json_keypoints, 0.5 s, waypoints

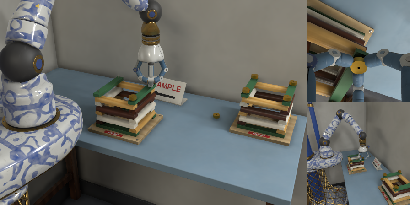R 467 -114 946, 0 0 -100, 15 -99 0, 19, tips 0 -18 131, 15 9 131, -16 8 131. Base. Camera -430 -826 1463, 70 55 -46, 61 -79 0
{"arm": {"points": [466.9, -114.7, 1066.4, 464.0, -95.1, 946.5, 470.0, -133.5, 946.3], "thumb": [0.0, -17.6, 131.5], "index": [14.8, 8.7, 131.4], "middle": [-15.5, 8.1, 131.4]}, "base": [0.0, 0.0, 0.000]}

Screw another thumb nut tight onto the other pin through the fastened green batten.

{"arm": {"points": [467.1, -114.1, 1066.7, 477.3, -107.7, 946.7, 456.8, -119.9, 946.6], "thumb": [0.0, -13.6, 128.8], "index": [7.5, 4.2, 126.7], "middle": [-8.2, 5.4, 127.1]}, "base": [0.1, -0.1, 0.000]}
